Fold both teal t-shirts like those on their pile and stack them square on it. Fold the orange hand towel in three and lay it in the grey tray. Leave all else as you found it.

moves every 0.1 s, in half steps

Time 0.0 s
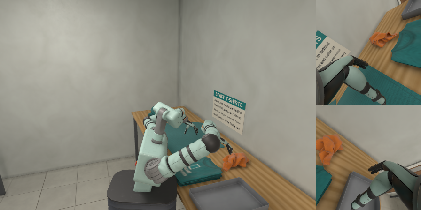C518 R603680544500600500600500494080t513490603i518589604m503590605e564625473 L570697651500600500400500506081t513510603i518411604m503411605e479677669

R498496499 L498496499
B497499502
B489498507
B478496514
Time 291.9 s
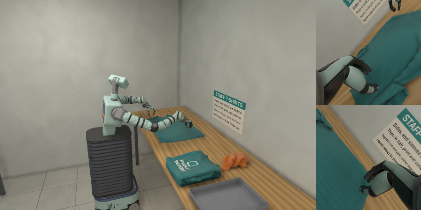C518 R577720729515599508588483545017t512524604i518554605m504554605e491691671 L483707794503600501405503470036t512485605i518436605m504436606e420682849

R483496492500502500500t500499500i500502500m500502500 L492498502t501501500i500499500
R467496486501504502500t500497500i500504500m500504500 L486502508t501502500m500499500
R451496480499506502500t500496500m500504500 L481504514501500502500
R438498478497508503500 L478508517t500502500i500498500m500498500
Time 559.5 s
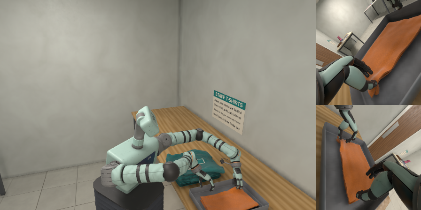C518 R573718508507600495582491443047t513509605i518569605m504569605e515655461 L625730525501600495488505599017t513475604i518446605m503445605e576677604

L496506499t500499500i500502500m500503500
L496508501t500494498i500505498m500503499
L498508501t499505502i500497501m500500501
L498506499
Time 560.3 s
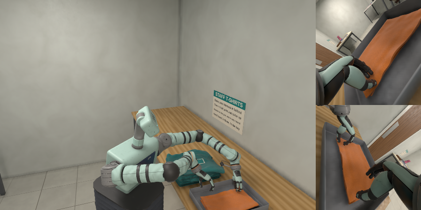C518 R573718508507600495582491443047t513509605i518569605m504569605e515655461 L625735525501600495488505599014t513474604i518448605m503447606e576680604

L496506499
L498506499
L498504499
hold
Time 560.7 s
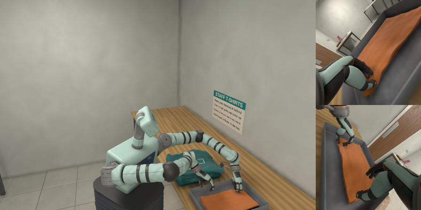C518 R573718508508600495582491443047t513509605i518569605m504569605e515655461 L625736525501600495488505599014t513474604i518448605m503448605e576681604

hold
R496484495500498500500t500499500i500501500m500501500 L498482501i500499500e503488497
R492466488t500498500i500502500m500502500 L496462501t500502500i500497500m501497500
R487450477498496501500 L496442499
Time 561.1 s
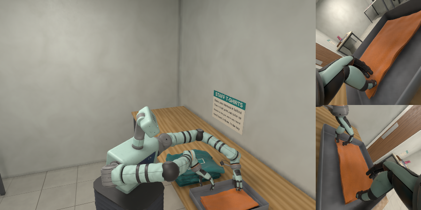C518 R572713506507600495582491444049t513508605i518570605m504570605e514653459 L625731525500600495488505599016t513475604i518446605m504446605e576678604

R485438467498494501500t500498500i500502500m500502500 L496426499t500503500i500497500m500497500
R482440457500494500500t500497500i500503500m500503500 L493422498498500501500t500504500i500497500m500497500
R480446450501494502500 L491426496
R476452444501494502500t500496500i500504500m500503500 L488432495500498500500t500505500i500496500m500496500
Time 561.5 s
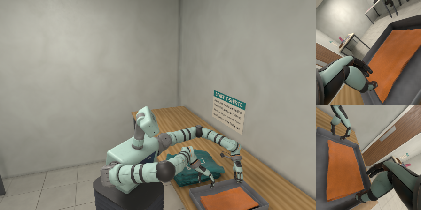C518 R568701496507600495585491448055t512506605i518573605m503573605e509646448 L624715524501600495488506599023t512479604i518443605m504443605e576671605

R474458443500494500500 L483438492498496501500t500502500i500498500m500498500
R473462441498494501500t500497500i500503500m500503500 L481442491498496499500t500506500i500494500m500494500
R473464439498494501500t500497500i500502500m500503500 L479444491498496499500t500502500i500498500m500498500
R470466438500496500500t500497500i500503500m500504500 L476446490498494501500t500507500i500493500m500493500
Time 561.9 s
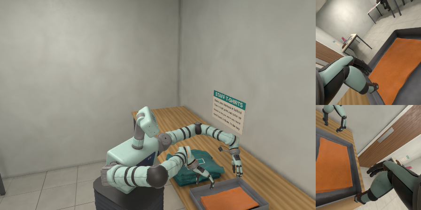C518 R563693483508600495587491452062t512502605i518576605m503576605e500642435 L620703522501600493484507598032t512483604i518438605m504438605e575666607

R470470436500496500500t500497500 L474450489498494501500t500502500i500498500m500498500
R469472434498494501500t500497500i500503500m500503500 L474454489500494500500t500507500i500493500m500493500
R468474436498494501500t500497500i500503500m500503500e449512444 L474454489498494501500t500502500i500499500m500499500
R466476437500494500500 L472454489498494501500t501507500i500494500m500494500
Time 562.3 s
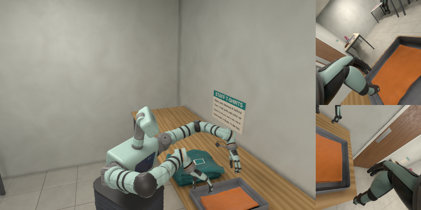C518 R557688468509600495590490457069t512498605i518580605m503580605e488642422 L615693520502600492479508597042t512488604i518433605m504433606e573661608

R466476437499494498500t500498500i500502500m500502500 L471456492498494501500t501502500i500498500m500499500
R463476435499494498500 L471456492498494499500t500507500i500493500m500493500
R462478438500492500500t500498500i500502500m500502500 L470458490498494499500t500502500i500498500m500498500
R462478438498492501500 L468460488498492501500t500507500i500494500m500493500
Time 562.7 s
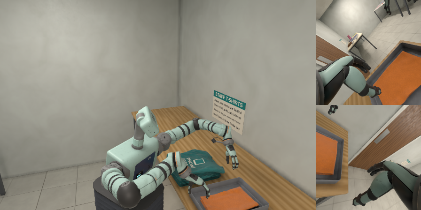C518 R549683454510599496592489462073t512496605i518582605m503582605e474644411 L608684517503600491474510596052t513493604i518428606m504428606e572658609

R460480436498494501500t500498500i500502500m500502500 L466460489498492501500t500502500i500498500m500498500
R458480437499494498500 L464462489498492499500t500507500i500493500m500493500
R458482439499492498500i500501500m500502500 L462464490498490499500t500502500i500498500m500498500
R456484439500492500500 L459464488498490501500t500507500i500493500m500493500
